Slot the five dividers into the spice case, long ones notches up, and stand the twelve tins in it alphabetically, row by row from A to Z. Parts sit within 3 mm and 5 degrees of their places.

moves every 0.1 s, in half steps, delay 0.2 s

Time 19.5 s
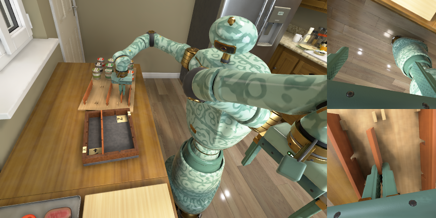C539 R456654467500600500400500492006e492589530 L560582293500600500460500592110e530558350

R506438432501494498500
R509468404503492499500
R511490387502492501500e444478409
R511498386502492501500
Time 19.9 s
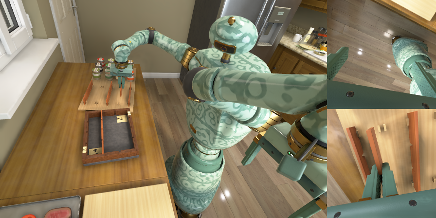C539 R457640457500600500401500489006e485583521 L560582293500600500460500592110e530558350

R513500388500492500500
R513500388500490500500
R511498386499490502500
R511500386501492503500
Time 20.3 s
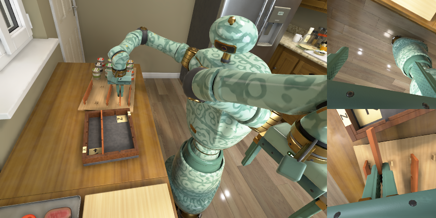C539 R460639434500600503401501483006e476580500 L560582293500600500460500592110e530558350

R511500386499492502500
R511500387499492502500
R509504391499492502500
R509508398501492503500
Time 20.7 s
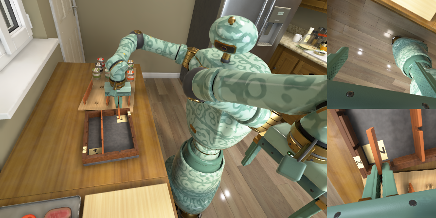C539 R462639410500600504403500477006e473580477 L560582293500600500460500592110e530558350

R506516426
R503522459499496502500
R500516487
hold
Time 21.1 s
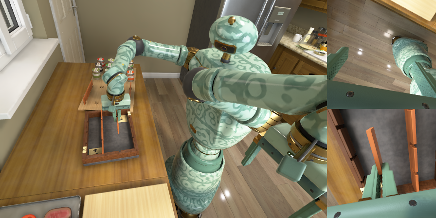C539 R464642392499600505404500473006e474581461 L560582293500600500460500592110e530558350

R500500500
hold
R501498498
R505486487
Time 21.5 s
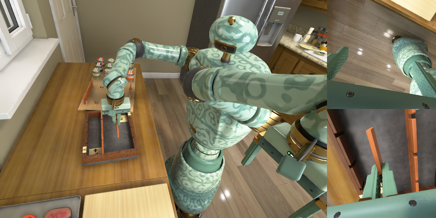C539 R464643391498600504404500472006e474582460 L560582293500600500460500592110e530558350

R510474470
R518480441501500498500
R522498423
R519516439
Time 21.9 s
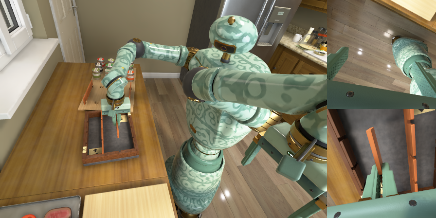C539 R465640387498600504404500472006e476580454 L560582293500600500460500592110e530558350

R511524468499502502500
R503518491
R501506498
hold
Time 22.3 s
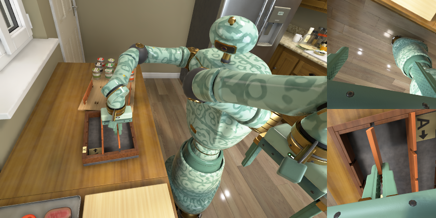C539 R469643376499600505404500473006e479583445 L560582293500600500460500592110e530558350

hold
R502508501500498500500
R503518499
R503516497
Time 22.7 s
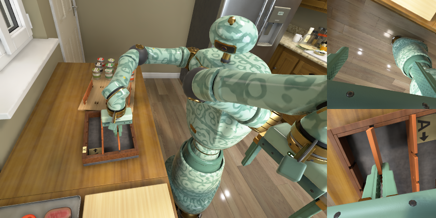C539 R468644376499600504404500473006e479583445 L560582293500600500460500592110e530558350

R501506496
R503502499496500499500
R502506501492500497500
R502514501
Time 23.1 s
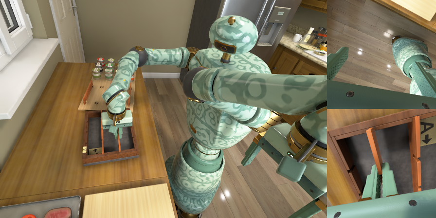C539 R469647375499600504404500472006e479585445 L560582293500600500460500592110e530558350

R502522501
R502526501
R502526501
R502520501
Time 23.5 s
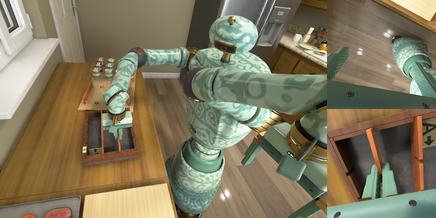C539 R469650375500600501404501472006e478588446 L560582293500600500460500592110e530558350

R500512500
hold
hold
R502500501
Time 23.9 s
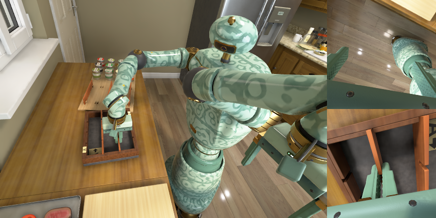C539 R469654375500600501404501472006e478590446 L560582293500600500460500592110e530558350

hold
R502500501500500500517
hold
hold
hold
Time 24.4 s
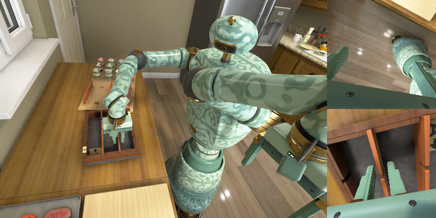C539 R469654375500600501404501472023e478590446 L560582293500600500460500592110e530558350

R499496502
R499478502
R501456503
R501428511
R502416526
R499432559500504500500
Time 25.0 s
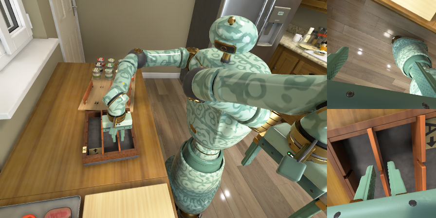C539 R469648375500600501404500472023e478585447 L560582293500600500460500592110e530558350

R498464588500506500500
R496486606500506500500
R497496609501506498503
R499500609501508498500
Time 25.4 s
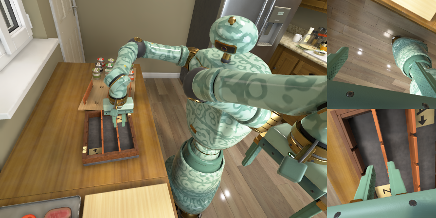C539 R468637389500600500403500474023e474578464 L560582293500600501460500592110e530558350

R499500609501508498500e497508607
R496500611501506498500
R496500611503506499500
R497500609502508501500
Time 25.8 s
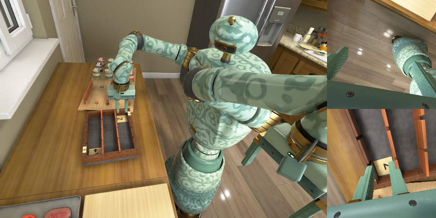C539 R467637411500600500402500479026e473579487 L560582293500600501460500592110e530558350

R499500609502508501500
R498500611501506498500
R496500611501506498500
R496502611503508499500
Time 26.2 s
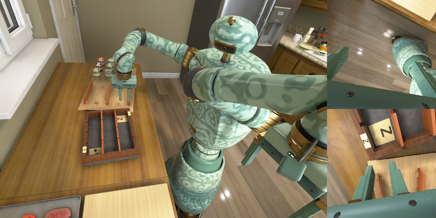C539 R466637433499600500401499484026e479580508 L560582293500600501460500592110e530558350

R499502609502508501500
R497504607502506501500
R498510599501506498500
R498518569
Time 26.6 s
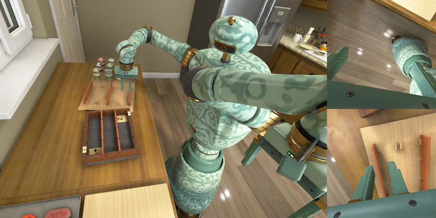C539 R465637456499600499401499489026e490583527 L560582293500600501460500592110e530558350

R500522538
R501516515502502501500
hold
hold
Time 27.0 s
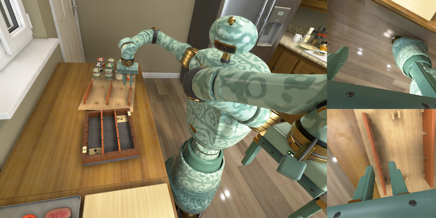C539 R465640468501600499400500491026e496586534 L560582293500600500460500592110e530558350

hold
R509510503
R517524506
R517546506
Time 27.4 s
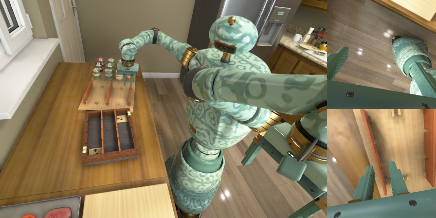C539 R465641468500600500400500492026e496587534 L560582293500600500460500592110e530558350

R511562504
R506560502
R504544501
R502526501
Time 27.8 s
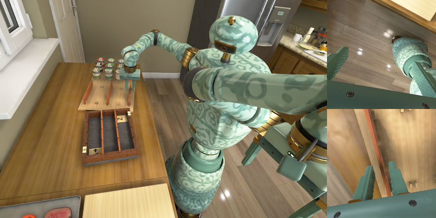C539 R468653469500600500400500492026e497590535 L560582293500600500460500592110e530558350

R502514501
R500506500
hold
hold
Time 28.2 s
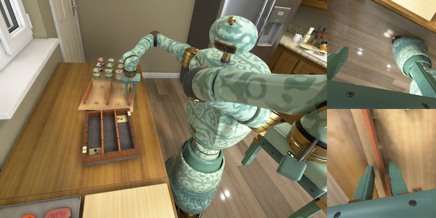C539 R468657469500600500400500492026e497591535 L560582293500600500460500592110e530558350

R502498501500500500475
hold
hold
hold
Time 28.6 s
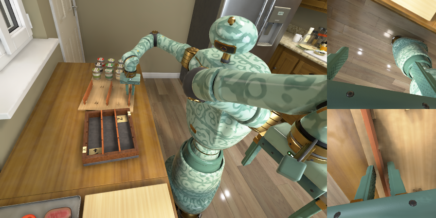C539 R468657469500600500400500492006e497591535 L560582293500600500460500592110e530558350

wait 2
R500476500
R501450498
R500424481500508500500
R497416459502516501500
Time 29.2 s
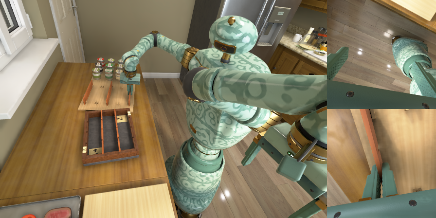C539 R468654469500600500400500492005e497590535 L560582293500600500460500592110e530558350

R495432433502526501500e452464448
R494458413501534498500e443464430
R492480404500538500500
R492492404500540500500
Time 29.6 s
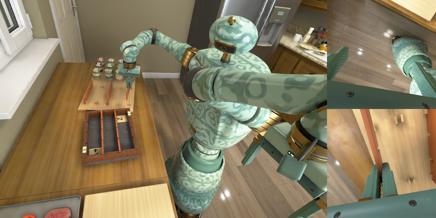C539 R467639459500600501400500506005e489583525 L560582293500600500460500592110e530558350

R494500405500540500500
R492500404500540500500
R492500404500538500500
R494498405499538502500
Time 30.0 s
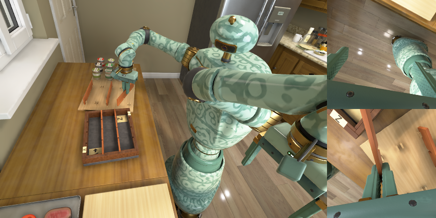C539 R466637440501600502406500534005e478582507 L560582293500600500460500592110e530558350

R494500405499538502500
R492500404500540500500
R492502404500540500500
R493500403500540500500
